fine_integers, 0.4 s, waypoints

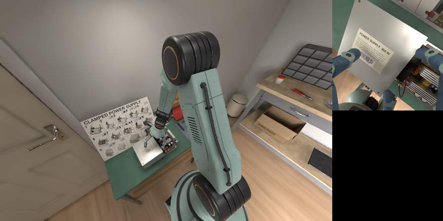R 357 39 108, 0 34 -94, 0 -94 -34, 102, tips 0 -58 147, 52 29 147, -51 29 146. Base. Camera 34 165 769, 56 -39 -73, -57 -82 0
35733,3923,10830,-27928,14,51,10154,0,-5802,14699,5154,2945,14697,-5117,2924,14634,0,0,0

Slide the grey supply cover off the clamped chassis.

36596,2208,14377,-28027,9,43,6875,0,-4604,14627,3337,1933,14644,-3345,1920,14655,1,13,3
